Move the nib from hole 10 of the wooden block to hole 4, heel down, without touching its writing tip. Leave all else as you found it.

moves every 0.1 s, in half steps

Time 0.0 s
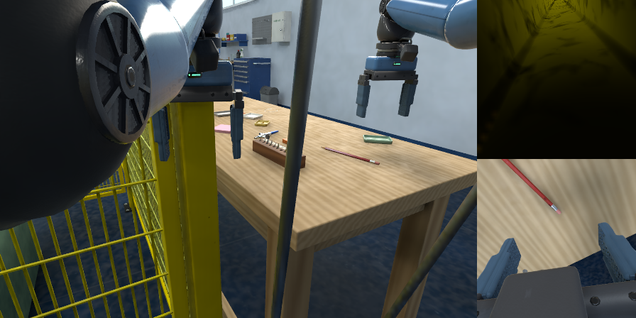C521 R586539421500600500600500507094e588487341 L486538350500600500600500507094e481502274

hold
B500500505
B500500516
B499500531
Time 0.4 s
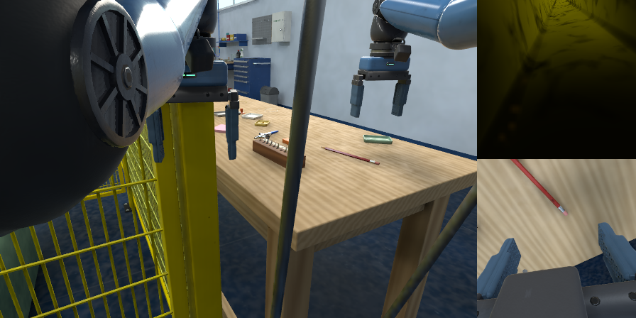C521 R581539422500600500599500511094e586487342 L484537348500600500599500511094e481502273

B498500545
R497498499 B498500557
B498500564
B498500567
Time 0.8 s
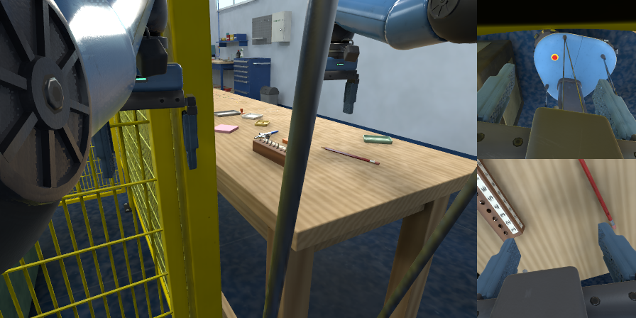C521 R552539427500600500596500529094e573487349 L470538337500600500596500528094e480502262

B498500567
B498500563
B498500555
B499500543
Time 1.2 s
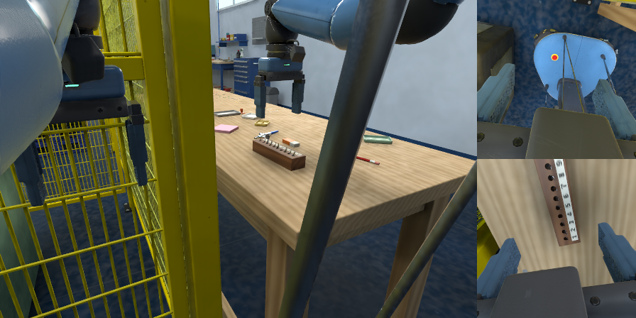C521 R522538426500600500589500546094e556487353 L458538322500600500589500545094e482502251

B499500529
B500500514
hold
hold
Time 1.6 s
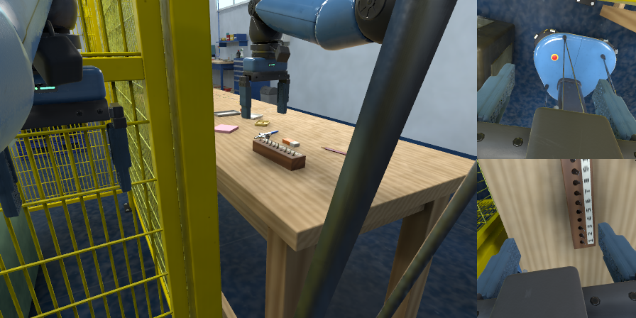C521 R516538425500600500587500549094e551487354 L456538319500600500587500549094e483502248

hold
hold
hold
R499498498500462500460
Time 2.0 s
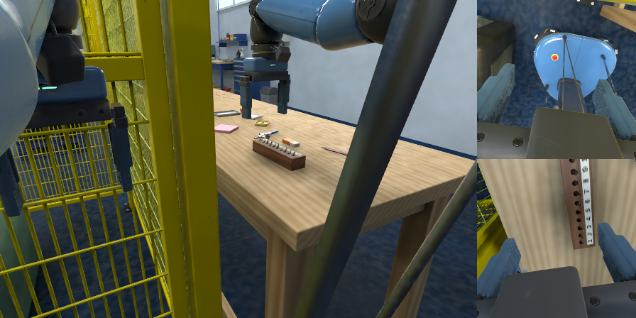C521 R516538425500600500585500553094e552487354 L456538319500600500587500549094e483502248

R500500500500424500460
R500500500500412500460
R500500500500410500500
R500500500500412500460
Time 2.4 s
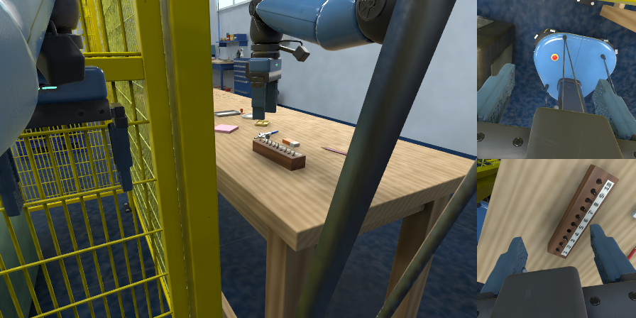C521 R516539425500600500533500594069e552487354 L456538319500600500587500549094e483502248

R501498502500416500460
R499498510500440500460
R496500521500466500460
R495500531500474500500
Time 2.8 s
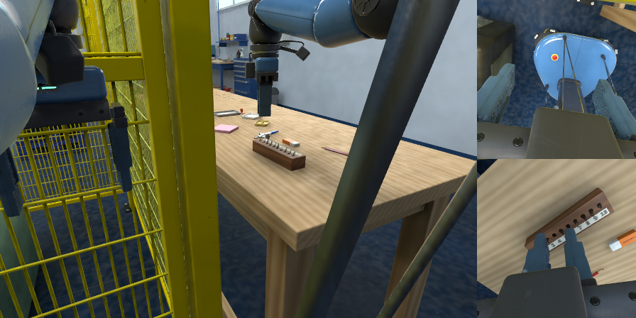C521 R516539428500600500493500600014e551486356 L456538319500600500587500549094e483502248

R494498536500472500500
R493498539500468500500
R493498542503466501500
R494498541503466501500
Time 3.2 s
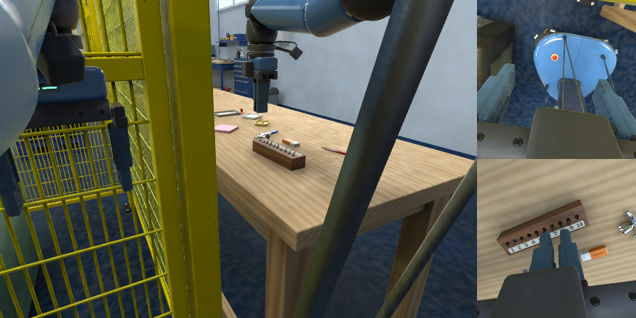C521 R514538438500600500468500595010e548479364 L456538319500600500587500549094e483502248

R495498538500468500500
R494498532500474500500
R497498525500480500500
R499498514
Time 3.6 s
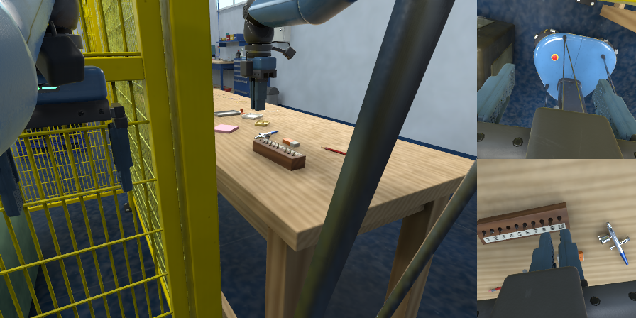C521 R513538444500600500451500587010e546471371 L456538319500600500587500549094e483502248

hold
hold
hold
hold
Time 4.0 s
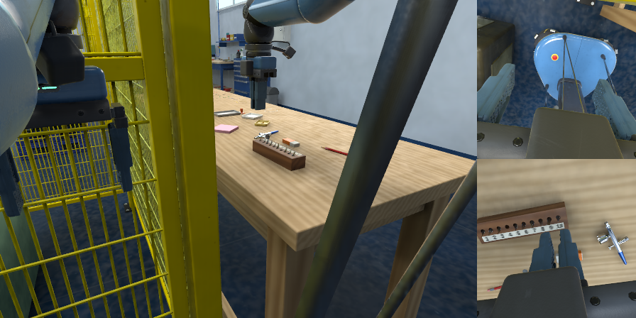C521 R513538444500600500451500587010e546470372 L456538319500600500587500549094e483502248

R500504500 L500504500
R500516500500498500500e501520497 L500516500e500516500
R500532500e501538497 L500532500e500536500
R500546500500500500500e499544498 L500544500e500544500
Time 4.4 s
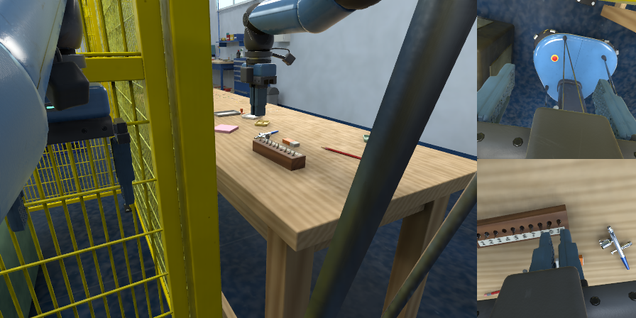C521 R513544444500600500451500587010e546474372 L456543319500600500587500549094e483506248

R498550501e498540501 L500550500e501542497
R500548500e500540500 L500548500e501540497
R500540500e500540500 L500542500e500540500
R500534500e499542498 L500536500e500540500
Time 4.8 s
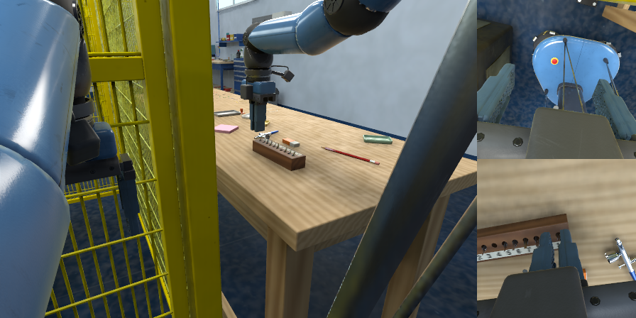C521 R513554444500600500451500587010e546483372 L456554319500600500587500549094e483515247

R500524500e501542497 L502524499e499538503
hold
L500500500
hold
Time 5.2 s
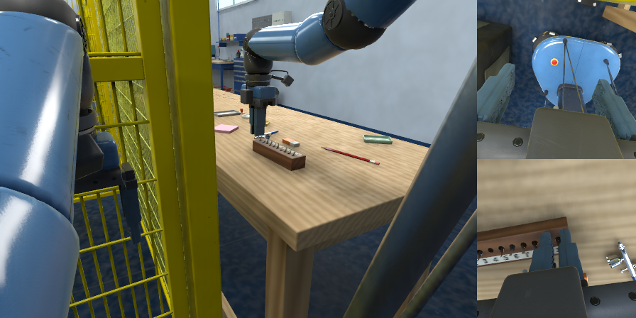C521 R513556444500600500451500587010e546489372 L456555319500600500587500549094e483520248

hold
hold
R500506500
R500512500
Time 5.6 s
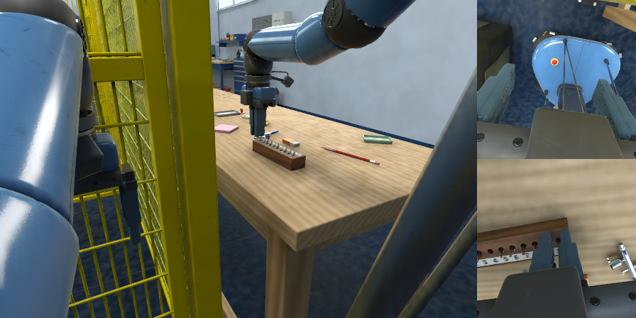C521 R513557444500600500451500587010e546488372 L456556319500600500587500549094e483520248

R499514498
R499514498
R500514500
R500512500
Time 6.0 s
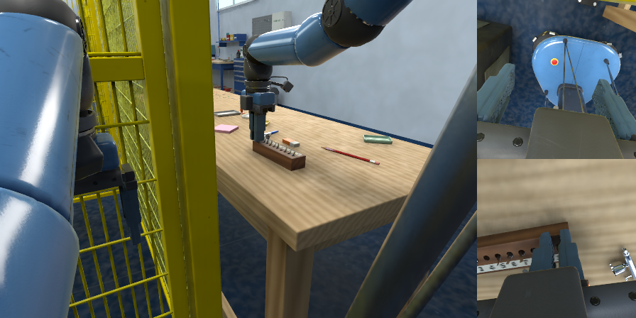C521 R513560444500600500451500587010e545488372 L456556319500600500587500549094e483520248

hold
R500502500
hold
hold
R502500499500500500497
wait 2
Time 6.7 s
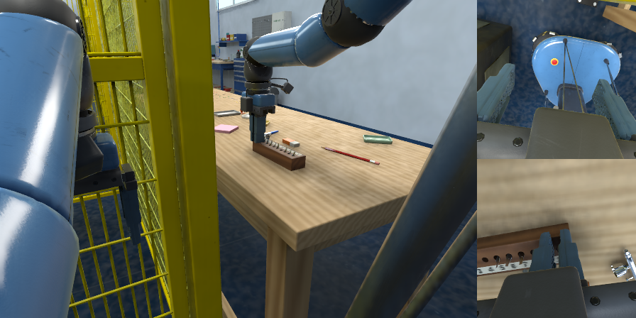C521 R513561444500600500451500587010e545488373 L456556319500600500587500549094e483520248

hold
hold
hold
hold
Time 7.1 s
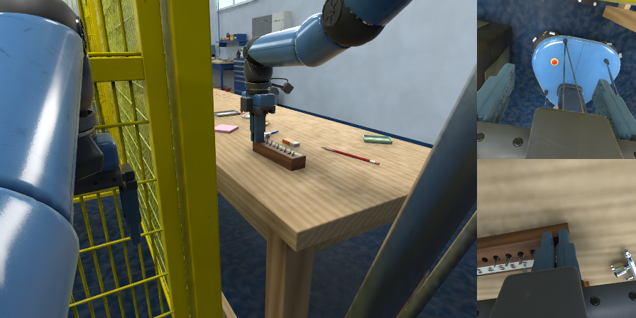C521 R513561444500600500451500587006e545488373 L456556319500600500587500549094e483520248

R500498500500500500496
hold
hold
R500500500500500500509
hold
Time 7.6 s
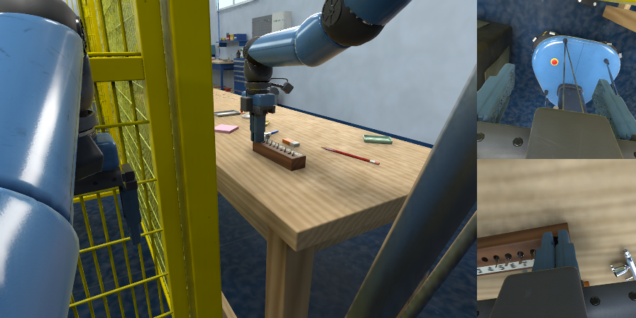C521 R513561444500600500451500587006e545487373 L456556319500600500587500549094e483520248

hold
R499496498
R499492498
R500488500
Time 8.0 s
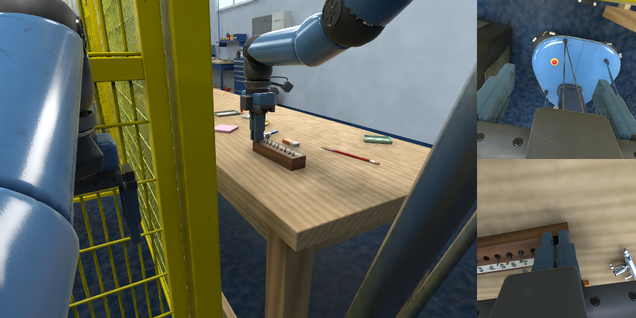C521 R513560444500600500451500587006e545488372 L456556319500600500587500549094e483520248

R500482500
R502474499
R500468500500500500509
R500466500
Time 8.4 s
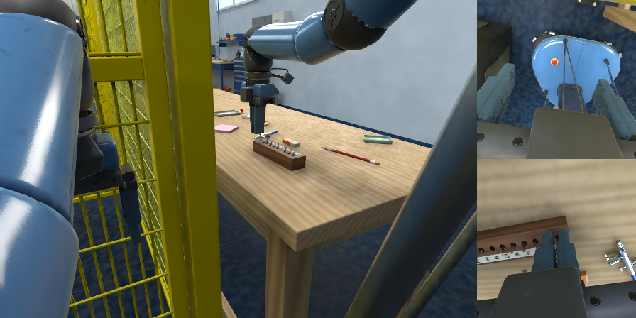C521 R513554444500600500451500587006e546489372 L456556319500600500587500549094e483520248

R501468497
R505474492
R510482485
R518490468
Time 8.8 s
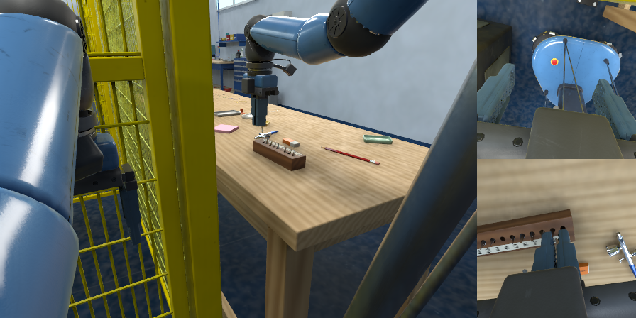C521 R514548442500600500451500587007e547491370 L456556319500600500587500549094e483520248

R528496450
R534500440
R534502437
R531504444
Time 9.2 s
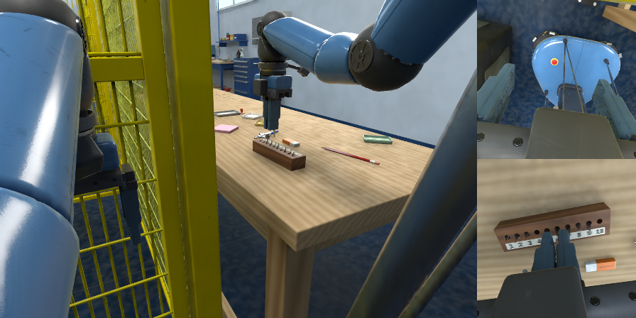C521 R522548429500600500451499587007e553503358 L456556319500600500587500549094e483520248

R524506455
R516508472
R508512486
R502518496
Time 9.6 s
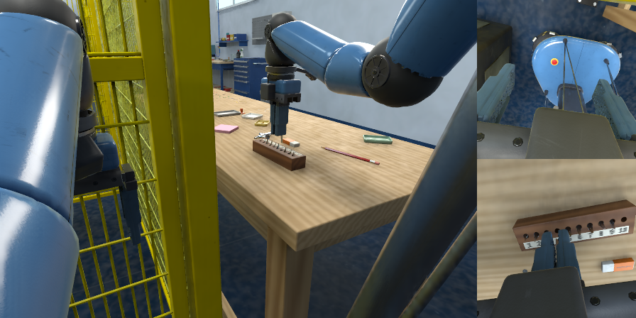C521 R525551424500600500451500587007e556508352 L456556319500600500587500549094e483520248

R502520499
R502512499
R499504498
hold
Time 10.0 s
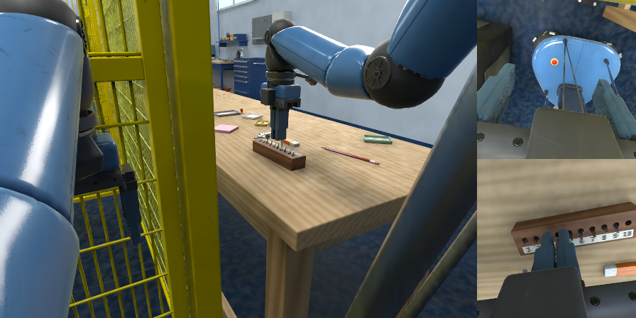C521 R525553423500600500451500587007e556508351 L456556319500600500587500549094e483520248

hold
R500504500
R499508498
R499510498
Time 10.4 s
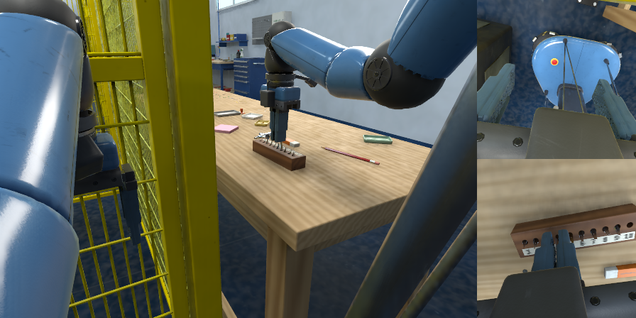C521 R525554423500600500451500587007e556508351 L456556319500600500587500549094e483520248

R500510500
R500514500
R500518500
R500518500
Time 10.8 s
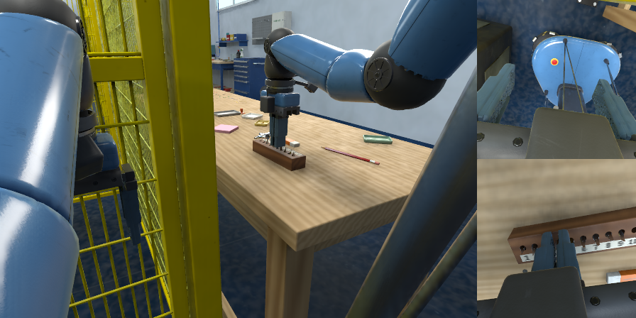C521 R525558423500600500451500587007e556508351 L456556319500600500587500549094e483520248

R500514500
R500510500
R500506500
hold
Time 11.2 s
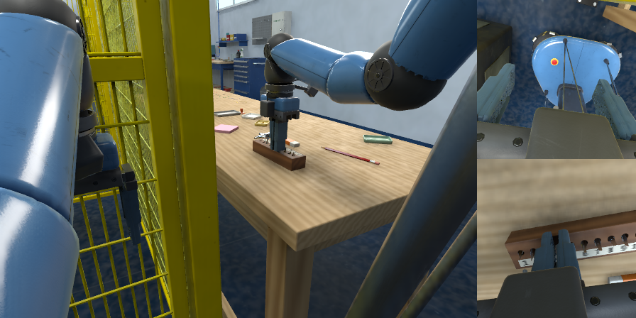C521 R524560423500600500451500587007e556508350 L456556319500600500587500549094e483520248

hold
hold
R500500500500500500510
R500500500500500500504
hold
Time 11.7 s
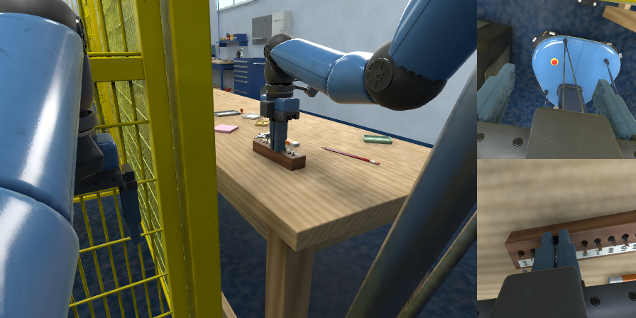C521 R524560423500600500451500587007e556509350 L456556319500600500587500549094e483520248

hold
hold
hold
R500500500500500500497
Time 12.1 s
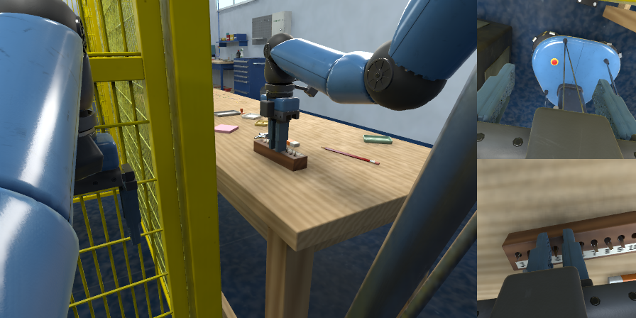C521 R524560423500600500451500587016e556508350 L456556319500600500587500549094e483520248

hold
R500500500500500500497
R500498500500500500497
hold
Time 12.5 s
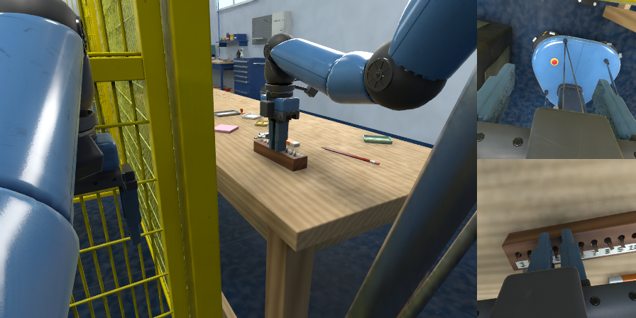C521 R524560424500600500451500587013e556508350 L456556319500600500587500549094e483520248

hold
R502500499500500500496
hold
hold
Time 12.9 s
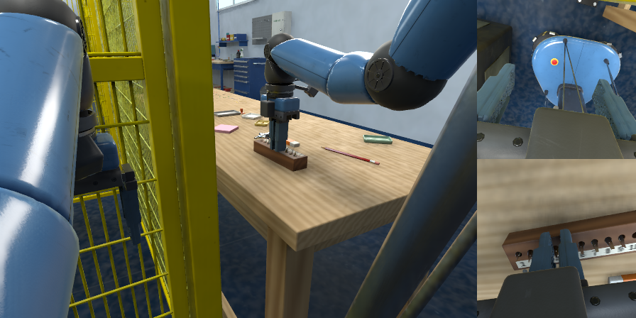C521 R525560423500600500451500587011e556509350 L456556319500600500587500549094e483520248

hold
hold
hold
hold
